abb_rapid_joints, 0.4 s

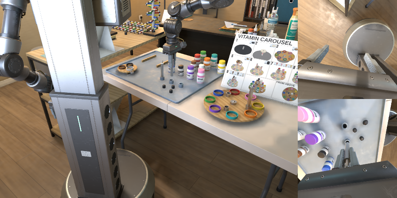R joints 63 56 -102 124 -68 -32 93, 319 -339 842, 0 0 -100, -87 50 0, 15. L joints -39 4 -6 91 0 -47 1, 95 248 584, 8 -3 -100, -13 -99 2, 110. Torso joints 836. Base. Camera -934 -457 1373, 84 17 -51, 18 -98 -3
T_ROB_R: MoveAbsJ [62.7,56.3,-102.4,124.5,-67.6,-32.1,93.4], vmax, fine, tool0;
T_ROB_R: g_MoveTo 15.0;
T_ROB_L: MoveAbsJ [-38.9,4.3,-6.2,90.7,-0.4,-46.8,0.6], vmax, fine, tool0;
T_ROB_L: g_MoveTo 110.0;
Set_torso [835.8];
Set_base [0.0,0.0,0.0];

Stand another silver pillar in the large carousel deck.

T_ROB_R: MoveAbsJ [61.9,72.5,-101.6,133.1,-65.5,-31.7,84.5], vmax, fine, tool0;
T_ROB_R: g_MoveTo 0.0;
